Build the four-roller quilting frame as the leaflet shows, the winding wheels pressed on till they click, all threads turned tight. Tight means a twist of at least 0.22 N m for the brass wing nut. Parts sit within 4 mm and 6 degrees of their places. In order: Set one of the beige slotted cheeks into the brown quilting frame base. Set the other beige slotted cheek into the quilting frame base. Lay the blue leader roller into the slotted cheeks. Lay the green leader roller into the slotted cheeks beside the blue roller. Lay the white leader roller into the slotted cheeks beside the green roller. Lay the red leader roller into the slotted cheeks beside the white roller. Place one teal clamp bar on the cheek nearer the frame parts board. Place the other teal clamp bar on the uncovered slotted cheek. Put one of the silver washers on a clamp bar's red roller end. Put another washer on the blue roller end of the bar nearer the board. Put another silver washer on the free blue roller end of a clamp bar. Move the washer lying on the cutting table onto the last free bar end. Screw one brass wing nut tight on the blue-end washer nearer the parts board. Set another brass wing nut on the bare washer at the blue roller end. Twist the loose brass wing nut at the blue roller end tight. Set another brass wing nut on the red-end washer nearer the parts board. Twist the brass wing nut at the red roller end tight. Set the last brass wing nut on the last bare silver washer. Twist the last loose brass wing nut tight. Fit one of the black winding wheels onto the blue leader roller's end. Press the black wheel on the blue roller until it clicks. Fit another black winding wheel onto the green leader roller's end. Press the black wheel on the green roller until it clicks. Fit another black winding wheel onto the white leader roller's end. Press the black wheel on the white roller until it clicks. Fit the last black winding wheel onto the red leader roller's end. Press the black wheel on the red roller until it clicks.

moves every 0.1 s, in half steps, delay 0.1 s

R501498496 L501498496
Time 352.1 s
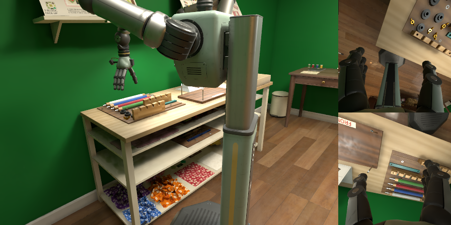C520 R523550634500600499454499411126t500425645i523574647m500574647r477574647e589457606 L441562538500600500545500589126t500576645i523426647m500426647r477426647e434469467

R501492496 L501494496
R500480498e496482501 L500482498e501484504
R500464498e495466503 L500464498e501468504
R503450497e496456501 L503450497e502456502
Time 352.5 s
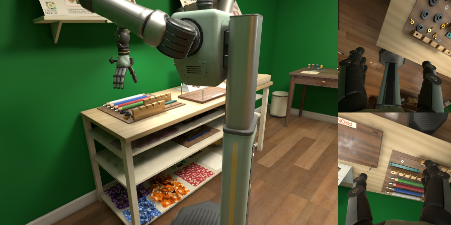C520 R523547634500600499454499411126t500425645i523574647m500574647r477574647e589456606 L441559538500600500545500589126t500576645i523426647m500426647r477426647e434467467

R503446497e496454499 L503446497e502454500
R501450496e496456499 L501452496e502458502
R501454496e496458501 L500456498e502460502
R501462496e495462503 L501462496e501462504
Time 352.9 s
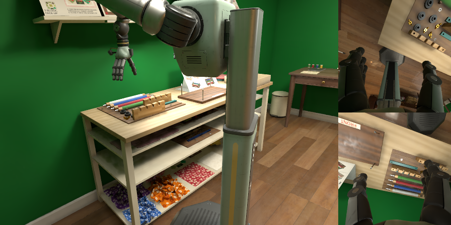C520 R523537634500600499454499411126t500425645i523574647m500574647r477574647e589446605 L442548538500600500545500589126t500576645i523426647m500426647r477426647e434457466

R500464498e495462503 L501464496e499464504
R503466497e495464505 L500466498e499466504
R503478497e496474507 L501478496e497476505
hold
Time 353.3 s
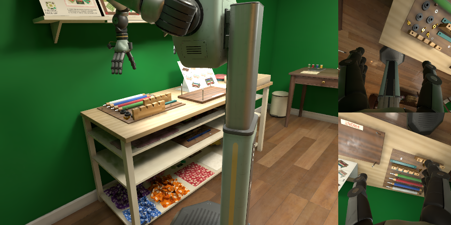C520 R523529634500600499454499411126t500425645i523574647m500574647r477574647e589437606 L441541538500600500545500589126t500576645i523426647m500426647r477426647e434449467

hold
L500500498
hold
hold
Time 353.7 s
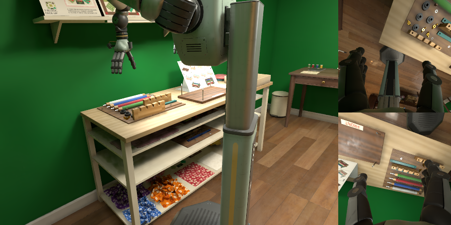C520 R523529634500600499454499411126t500425645i523574647m500574647r477574647e589436606 L441541538500600500545500589126t500576645i523426647m500426647r477426647e434448467

L498498483e502488490
L493502468e501480476
L484504443e491486457
L477508425e481496438
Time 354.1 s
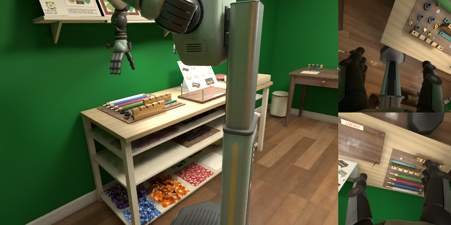C520 R523529634500600499454499411126t500425645i523574647m500574647r477574647e589436606 L440541534500600500545500589126t500576645i523426647m500426647r477426647e434445464

L472510414e477502425
L471510410e480504422
L471510408e483506418
L473510408e489506420
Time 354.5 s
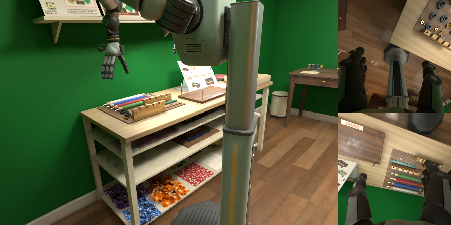C520 R523529634500600499454499411126t500425645i523574647m500574647r477574647e589436606 L434544516500600500545500589126t500576645i523426647m500426647r477426647e430445448

L473512408
L472510412
L473510410
R501496496 L473510410
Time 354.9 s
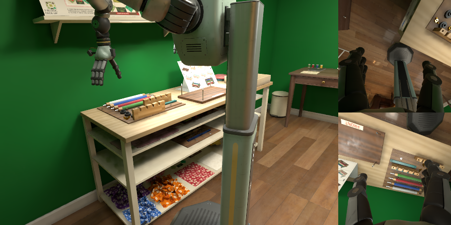C520 R523529634500600499454499411126t500425645i523574647m500574647r477574647e589436606 L428546496500600500545500589126t500576645i523426647m500426647r477426647e428447429

L471512410
L471512410e515512421
L471510410e516524419
L473510410
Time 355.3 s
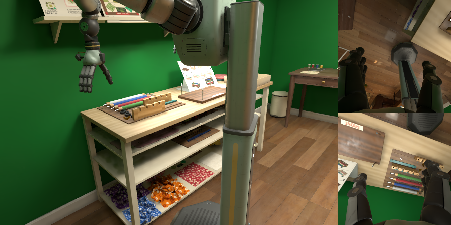C520 R523529634500600499454499411126t500425645i523574647m500574647r477574647e589436606 L421549477500600500545500589126t500576645i523426647m500426647r477426647e430451411

L473512410
L473510410
L472510412
L476510421
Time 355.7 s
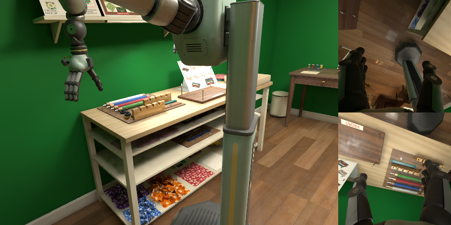C520 R523529634500600499454499411126t500425645i523574647m500574647r477574647e589436606 L415552458500600500545499589126t500576645i523426647m500426647r477426647e435458393

L482508441
L490504463
L496500483
R502500500
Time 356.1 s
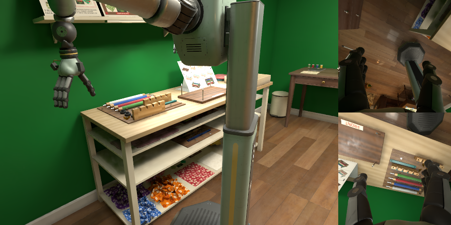C520 R523529634500600499454499411126t500425645i523574647m500574647r477574647e589436606 L412553447500600500545500589126t500576645i523426647m500426647r477426647e440464383

hold
L502498498
hold
hold
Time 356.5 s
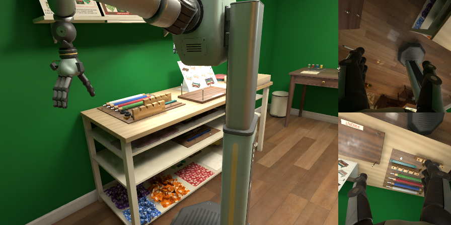C520 R523529634500600499454499411126t500425645i523574647m500574647r477574647e589436606 L411553447500600500545500589126t500576645i523426647m500426647r477426647e441464382

R505502497500500502500
R506508499497500503500
R508512500495502505500
R509516498494502507500
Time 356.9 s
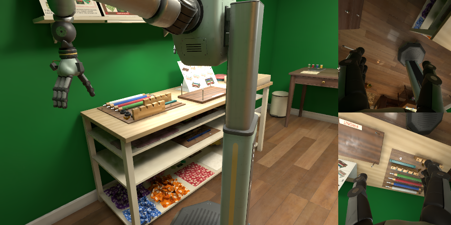C520 R523530634499600498454497411126t500425645i523574647m500574647r477574647e590437606 L411553446500600500545500589126t500576645i523426647m500426647r477426647e441464382

R507522495494502509500e520532511
R506526491492500508500e521540515
R505532489490500510500e523548517
R499536485487498512500e523552517
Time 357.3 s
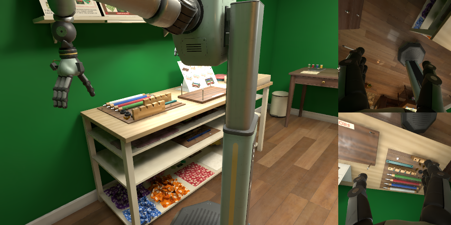C520 R524536633493599492454489412126t500425645i523574647m500574647r477574647e595444608 L412553446500600500545500589126t500576645i523426647m500426647r477426647e441464382

R494544480487496513500e521558517
R487548475484496515500e518566518
R478548469484494515500e512572521 Le499492504
R468550460484490515500e503578525
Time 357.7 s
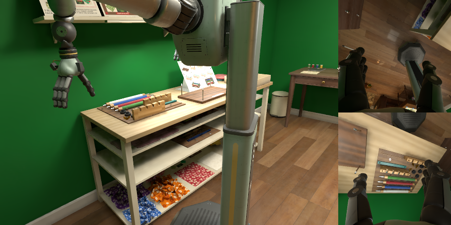C520 R521546628483597481458475413126t500425645i523574647m500574647r477574647e600456612 L412553446500600500545500589126t500576645i523426647m500426647r477426647e441464382

R457550452484486515500e496580526
R448548446484484517500e482584525
R440546436484480517500e474586527
R430542427486476517500e461578526
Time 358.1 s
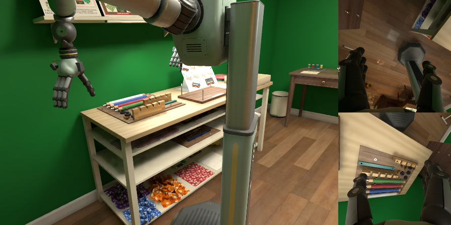C520 R511557617475591467472460413126t500425645i523574647m500574647r477574647e600473617 L412553447500600500545500589126t500576645i523426647m500426647r477426647e441463382

R425534422488474516500e449572526
R424530416490470516500e439568526
R421520413492468517500e427554525
R420514409495464515500e416544520
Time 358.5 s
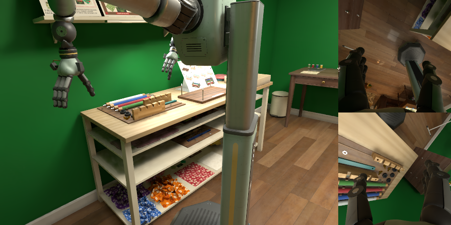C520 R494564599473584453496450413126t500425645i523574647m500574647r477574647e589489622 L411553447500600500545500589126t500576645i523426647m500426647r477426647e441463382

R424506408499462514500e404534520
R432502409503462513500e400522515
R438498411506460511500e395510510
R447496417510460510500e394496506
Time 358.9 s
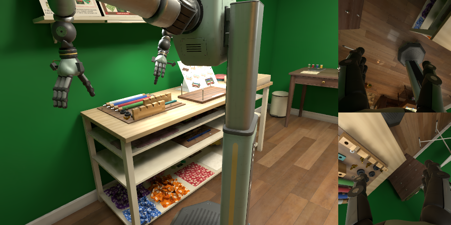C520 R478565580480582447526452416126t500425645i523574647m500574647r477574647e570496626 L411553447500600500545500589126t500576645i523426647m500426647r477426647e441463382

R453496424512460511500e395478502
R459496434516460510500e401468495
R467494446519460508500e400462490
R475496458521464507500e411456485
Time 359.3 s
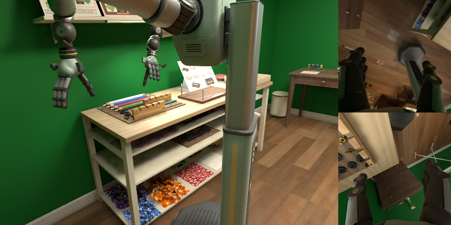C520 R468565565490586451554463424126t500425645i523574647m500574647r477574647e548493626 L411553446500600500545500589126t500576645i523426647m500426647r477426647e441463382

R478496469523466505500e414446479
R484496480525468506500e424444473
R488494489526470504500e432442473
R490494500526474504500e443442471
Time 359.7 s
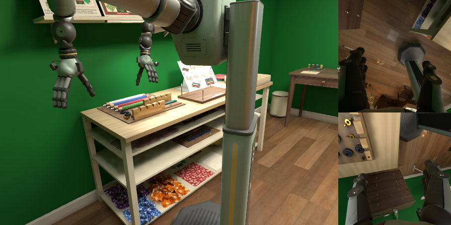C520 R464565560497594466573478435126t500425645i523574647m500574647r477574647e530482622 L411554446500600500545500589126t500576645i523426647m500426647r477426647e441463382

R490492508524478503500e448440466
R493494513524480501500e456442468
R492492517524482501500e462448469
R494492519520484502500e470456471
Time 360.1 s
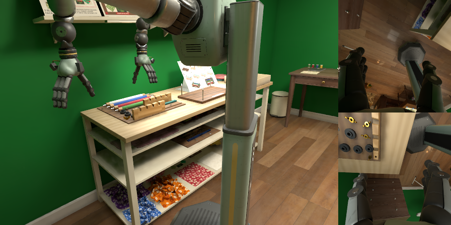C520 R461563562500599483583491446126t500425645i523574647m500574647r477574647e520469616 L411553446500600500545500589126t500576645i523426647m500426647r477426647e441463382

R496490520518486502500e477458474
R496490518516490501500e480466477
R499492514512492501500e484476480
R499494512510494500500e487482485
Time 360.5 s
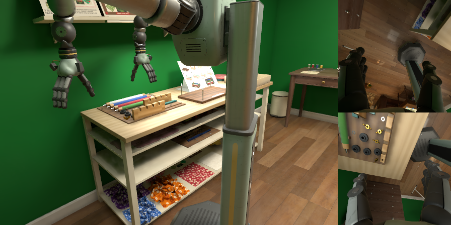C520 R459562567500600496588498453126t500425645i523574647m500574647r477574647e515460611 L411553446500600500545500589126t500576645i523426647m500426647r477426647e441463382

R500494508e492488490
hold
R503498503502500500500
hold
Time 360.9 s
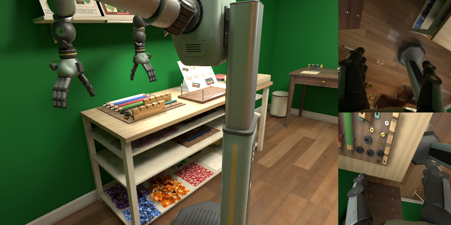C520 R459561568500600500589500455126t500425645i523574647m500574647r477574647e513457609 L411553446500600500545500589126t500576645i523426647m500426647r477426647e441463382

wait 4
R506498501
hold
hold
hold
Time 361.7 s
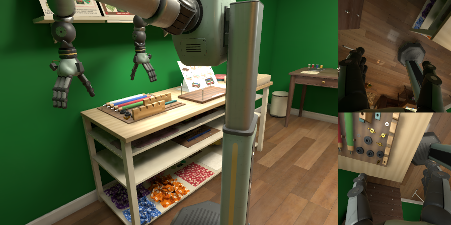C520 R459561568500600500589500455126t500425645i523574647m500574647r477574647e513457609 L411553446500600500545500589126t500576645i523426647m500426647r477426647e441463382

R504502501t500503500i500496500m500496500r500496500
R505506503500502500500t500507500i500493500m500493500r500493500
R507512508498504500500t500510500i500490500m500490500r500490500
R508518512498506500500t500511500i500490500m500490500r500490500
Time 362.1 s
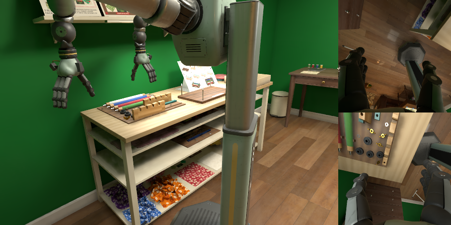C520 R460562569500600500589500454121t500429645i523568647m500568647r477568647e513457609 L411553446500600500545500589126t500576645i523426647m500426647r477426647e441463382

R509520514500508500500t500509500i500489500m500489500r500489500
R509522514500508500500t500507500i500489500m500489500r500489500
R510522512500506500500t500506499i500489499m500489499r500489499
R510522512498506500500t500506499i500489499m500489499r500489499
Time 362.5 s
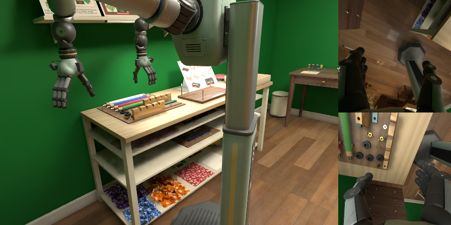C520 R461567572501600500586499449098t500439646i523555647m500555647r477555647e514460611 L411553446500600500545500589126t500576645i523426647m500426647r477426647e441463382

R509520514498508500500t500507500i500489500m500489500r500489500
R509520514500508498500t500508499i500489500m500489500r500489500
R509522514500508498500t500509499i500488500m500488500r500488500
R509522514500506500500t500510500i500488500m500488500r500488500
